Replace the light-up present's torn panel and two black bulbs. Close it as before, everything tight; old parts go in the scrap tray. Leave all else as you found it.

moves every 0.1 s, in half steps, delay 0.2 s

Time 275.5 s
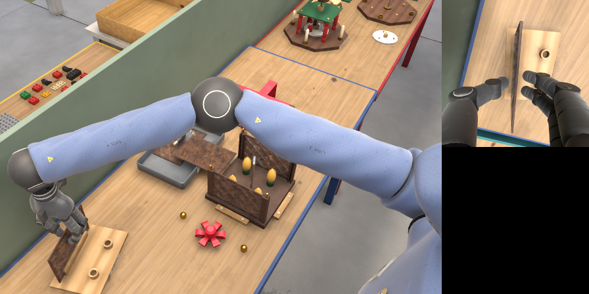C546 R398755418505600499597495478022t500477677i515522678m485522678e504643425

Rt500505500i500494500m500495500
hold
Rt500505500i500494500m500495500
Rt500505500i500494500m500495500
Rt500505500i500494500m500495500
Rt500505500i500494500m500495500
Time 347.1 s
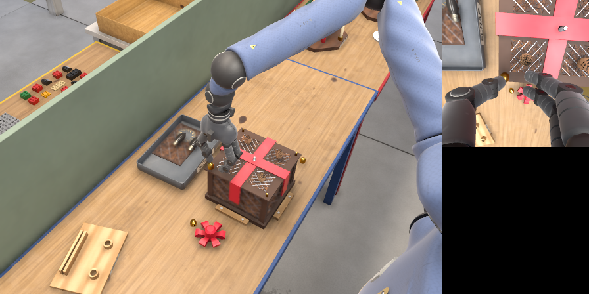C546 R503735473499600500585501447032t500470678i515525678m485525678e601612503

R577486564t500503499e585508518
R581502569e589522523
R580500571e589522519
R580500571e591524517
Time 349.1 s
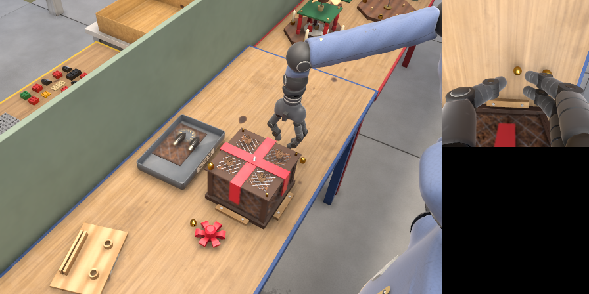C546 R565769528501600499585499447030t500473677i515526678m485525678e664640516

R500504497502500501500
hold
R500496497
R501500498
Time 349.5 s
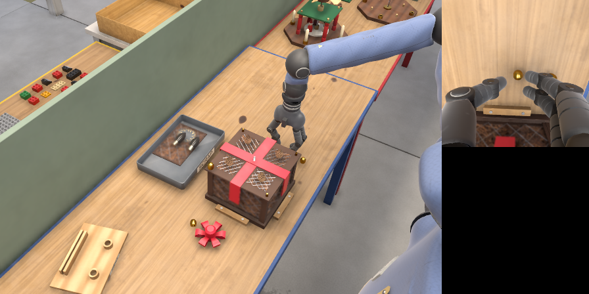C546 R565774528500600500585500447030t500473677i515526678m485525678e664646517

R504512501e507526505
R507524505e510542507
R505532503e511550508
R503528500e510546507
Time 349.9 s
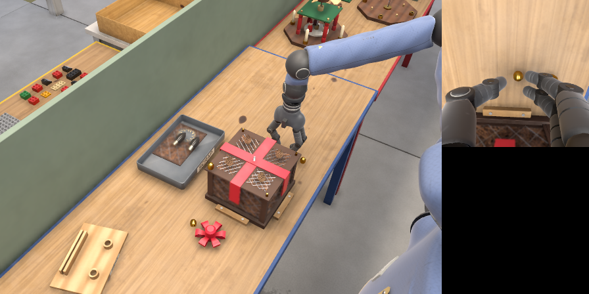C546 R565776528500600500585500447030t500473677i515526678m485525678e664648517

R501516498
hold
hold
R501498496
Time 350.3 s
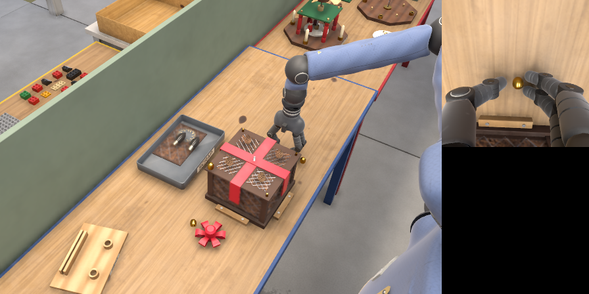C546 R565781529500600500585500447030t500473677i515526678m485525678e666655519

Rt500505500i500496500m500495500
Rt500512500i500488500m500488500
Rt500509500i500492500m500492500
Rt500505499i500496499m500496499
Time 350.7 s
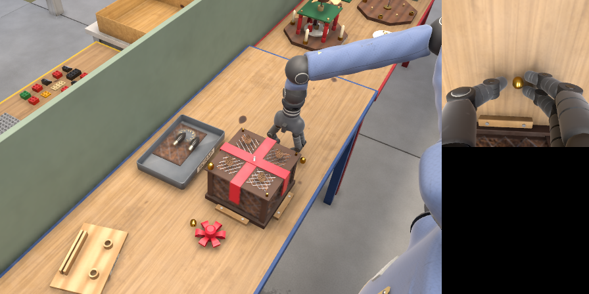C546 R565781529500600500585500447025t500476677i515524678m485523678e666655519

Rt500508497i500494498m500493498
Rt500512495i500491497m500490496
R500494497i500491497
R500488497
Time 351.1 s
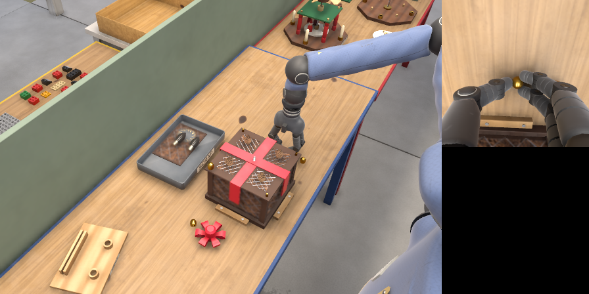C546 R566781529500600500585500447008t500485676i515516677m485515678e666656519

R500482497e507514500
R500478497e514518500
R501482498e507516500
R500486500
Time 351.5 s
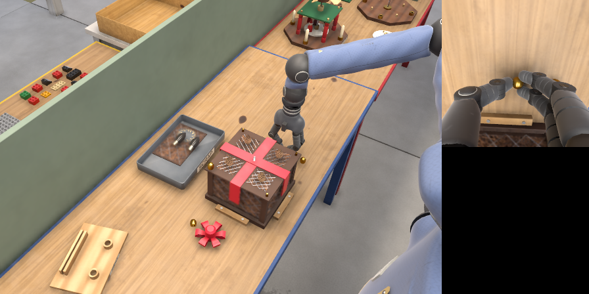C546 R565779529500600500585500447007t500485676i515515677m485514677e666656518

hold
R500496497
hold
R501494496
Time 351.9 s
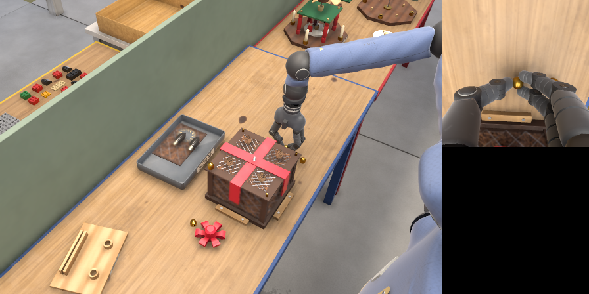C546 R565778529500600500585500447007t500485676i515515677m485514677e668658518

R500472497
R495446497
R486418492
R478400489e491462496
R472390488
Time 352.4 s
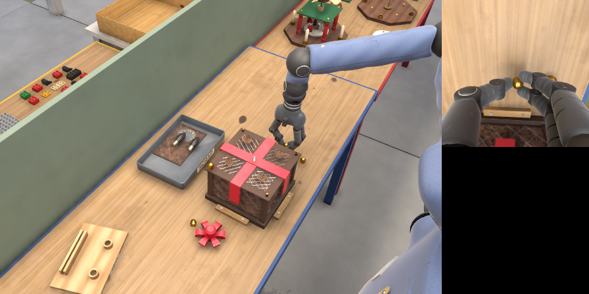C546 R565770529500600500585500447007t500485676i515515677m485514677e669655518

R466390486
R460394484
R451398483e455438495
R436410477e436406487
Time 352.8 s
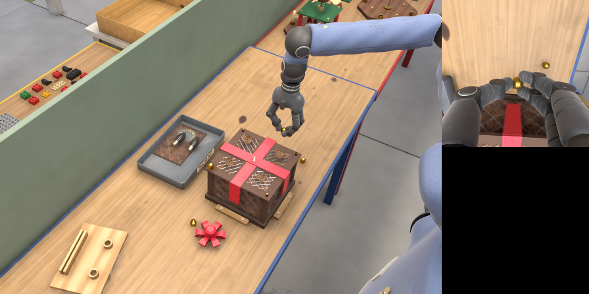C546 R559748526499600500585501447007t500485676i515515677m485514677e664646517

R420428471e419392480
R407454466e406418485
R401482464e400456493
R404510466e404486501
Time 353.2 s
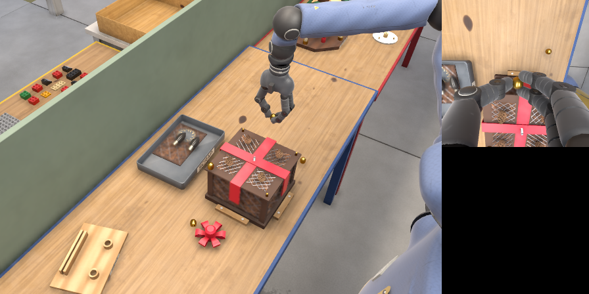C546 R544731522500600500585500447007t500485676i515515677m485514677e648626513

R416528470e417502503
R448538480
R481538489
R499524494
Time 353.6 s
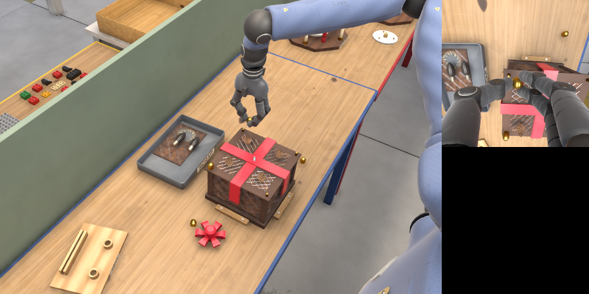C546 R526733516501600500585499447007t500485676i515515677m485514677e632623513

hold
hold
R498496496
hold
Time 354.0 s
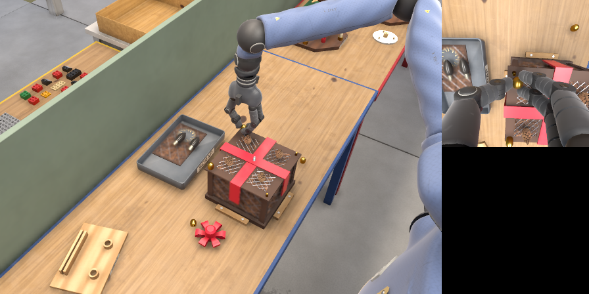C546 R524739515500600500585500447007t500485676i515515677m485514677e629626514

hold
R502496501
R502496504
R501498506
